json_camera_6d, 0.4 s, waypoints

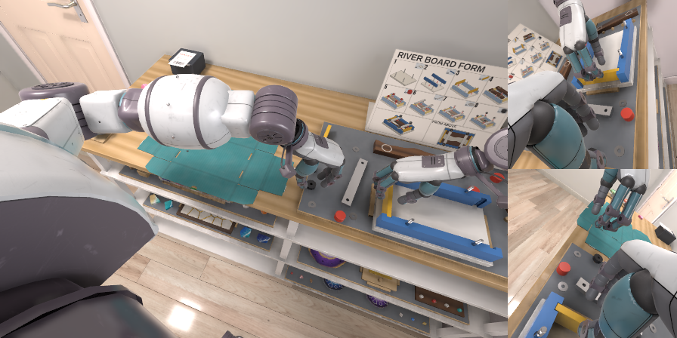R 366 70 654, -5 57 82, -93 -33 18, 31, tips 22 31 153, 29 83 154, 6 82 155. L 153 31 630, 0 58 81, -98 17 -13, 33, tips 21 -32 153, 30 -85 155, 6 -85 154. Base. Camera 675, 0 -59 -81
{"right": {"position": [0.366, 0.070, 0.654], "rotation": [-0.372, 0.751, -0.546, -0.927, -0.331, 0.176], "gripper": 0.031, "thumb": [0.022, 0.031, 0.153], "index": [0.029, 0.083, 0.154], "middle": [0.006, 0.082, 0.155]}, "left": {"position": [0.153, 0.031, 0.630], "rotation": [0.213, 0.795, -0.569, -0.977, 0.171, -0.126], "gripper": 0.033, "thumb": [0.021, -0.032, 0.153], "index": [0.030, -0.085, 0.155], "middle": [0.006, -0.085, 0.154]}, "base": [0.000, 0.000, 0.000]}

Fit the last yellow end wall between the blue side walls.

{"right": {"position": [0.279, -0.043, 0.734], "rotation": [-0.409, 0.737, -0.538, -0.912, -0.344, 0.222], "gripper": 0.034, "thumb": [0.022, 0.031, 0.154], "index": [0.029, 0.085, 0.155], "middle": [0.006, 0.085, 0.155]}, "left": {"position": [0.153, 0.031, 0.631], "rotation": [0.213, 0.794, -0.569, -0.977, 0.171, -0.126], "gripper": 0.033, "thumb": [0.021, -0.032, 0.153], "index": [0.030, -0.085, 0.155], "middle": [0.006, -0.085, 0.154]}, "base": [0.000, 0.000, 0.000]}
